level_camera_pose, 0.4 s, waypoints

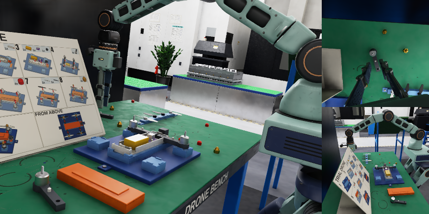R -181 229 1042, -1 100 -1, 24 1 97, 31. Base. Camera 287, 3 21 98, 99 -13 0
R455557511499600499524501597031 B500500500

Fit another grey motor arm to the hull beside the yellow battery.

R455566511500600500524500597031
